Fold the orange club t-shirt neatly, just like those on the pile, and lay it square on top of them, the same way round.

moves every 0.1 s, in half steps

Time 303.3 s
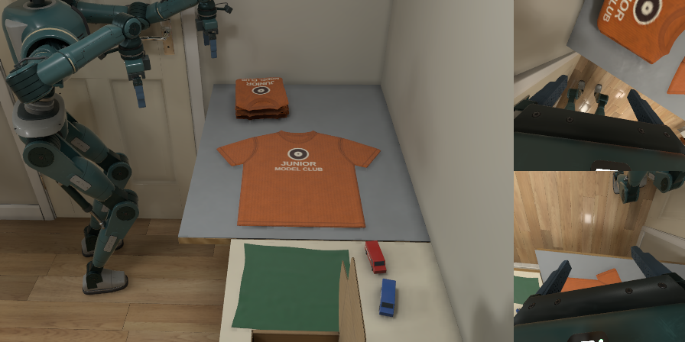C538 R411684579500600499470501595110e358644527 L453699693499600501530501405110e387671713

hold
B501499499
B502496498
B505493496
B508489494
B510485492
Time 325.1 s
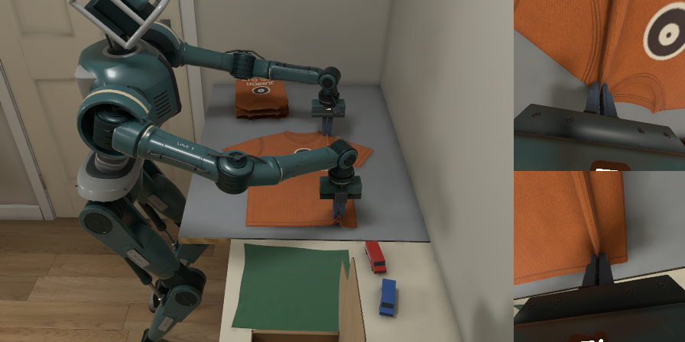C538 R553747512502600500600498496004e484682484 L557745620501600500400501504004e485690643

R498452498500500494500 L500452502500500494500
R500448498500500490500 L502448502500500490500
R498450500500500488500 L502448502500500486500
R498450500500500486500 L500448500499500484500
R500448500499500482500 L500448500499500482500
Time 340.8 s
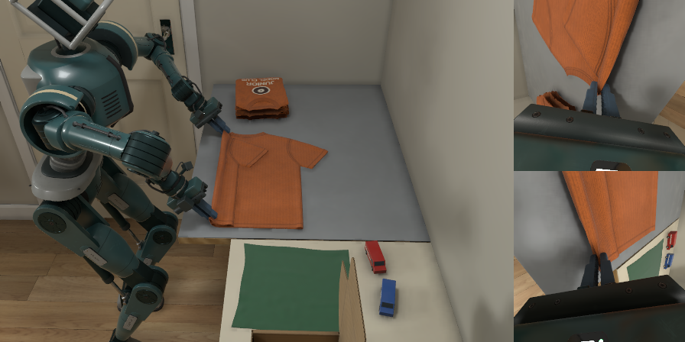C538 R466747515564576497576436497010e441653462 L470745624564577497423564503013e399692690

R500500500500500500500 L500500500
hold
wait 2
R500500500500500500511 L500500500500500500511
hold
hold
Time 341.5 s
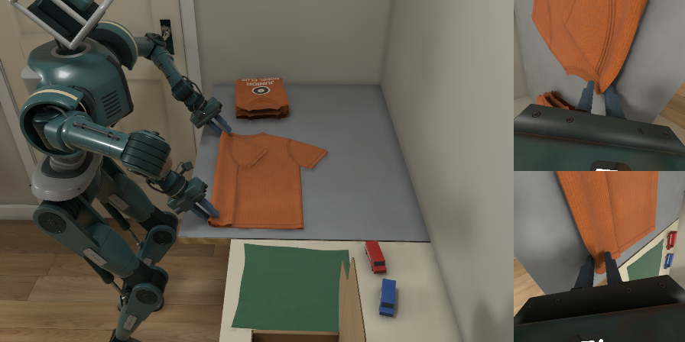C538 R466747515564577497577436497021e441653462 L470745623564577497423564503022e399692690

hold
R500500500500500500506 L500500500500500500506
hold
hold
hold
R496500500 L498500500
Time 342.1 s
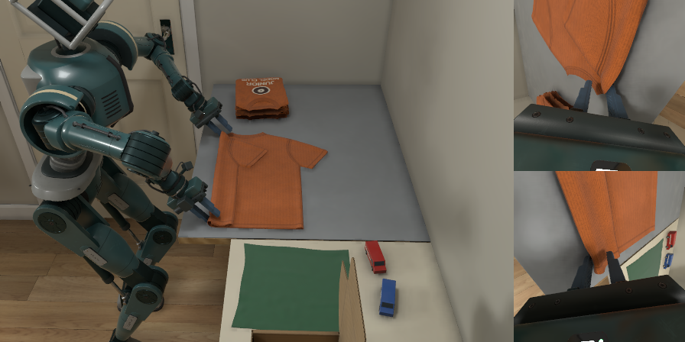C538 R466747515564576497576436497027e441653462 L470745623564577497423564503028e399692690

R492500500 L494498500
R486496500 L486496500
R482494501 L480494501
R478490503 L476492501
R476488503500500502500 L474490501
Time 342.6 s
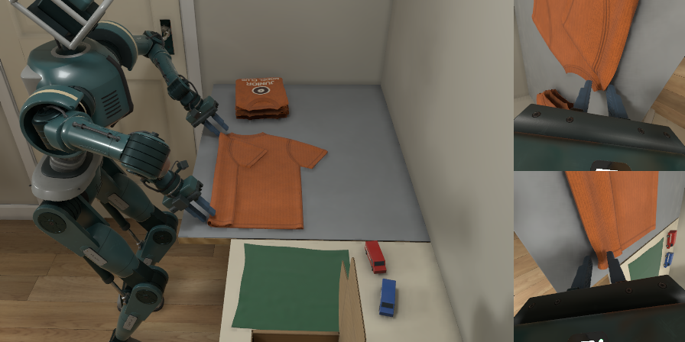C538 R462746515564577497577436497027e440653462 L466744624564577497423564503028e398690691

R474484501 L476486501500500502500
R478480499500500504500e483498477 L480478499500500506500
R486474498500500510503e473492467 L488470500500500510500
R496466498500500514500e467480465 L498464500500500514500
R504460500501500518500e465470467 L506460502501500518505
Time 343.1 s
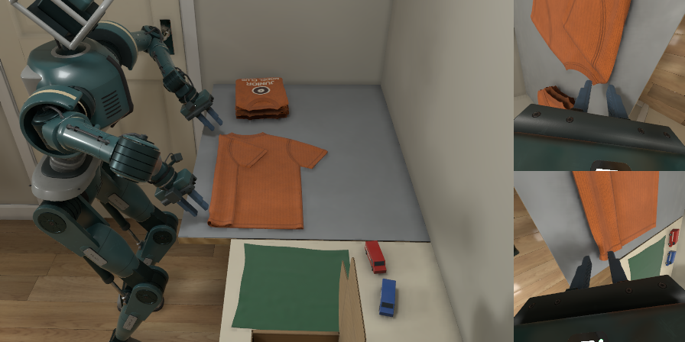C538 R458740515559581498581441497030e435650456 L462738624559581498419559503028e398686693

R512456502501500522500e463468469 L512456500501500522500
R520456501501500524500e467470475 L520456499503500524500
R524460499501500524500e473476483 L524460499503500524500
R524468499501500522503e482486489 L524468499501500522500
R518476499501500518500e490494494 L520476499501500518500
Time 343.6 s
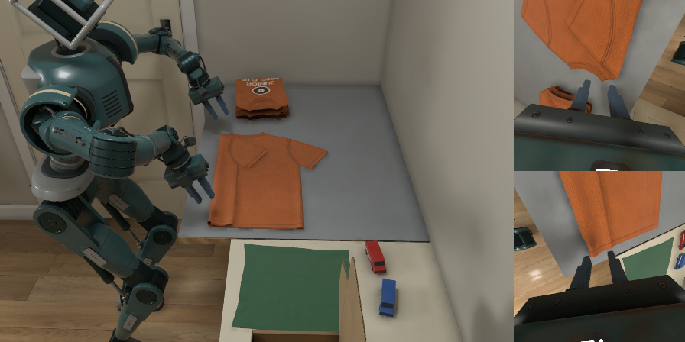C538 R463729515541591498591459496034e427644450 L467727624541591499409541504033e408687689

R514484502500500514500e496498496 L514484500500500512500
Re500498500 L506494500500500506500
hold
L500500500
hold
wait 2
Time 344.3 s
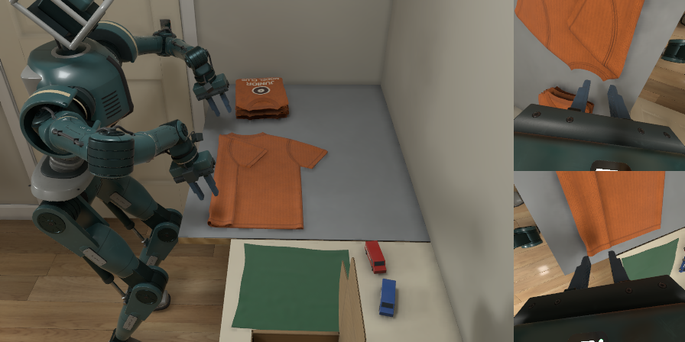C538 R465727515536593499593464496033e427643450 L469725623536593499407536504033e412688688

B504500500
B515500500
B531500500
B543499501
B549499501
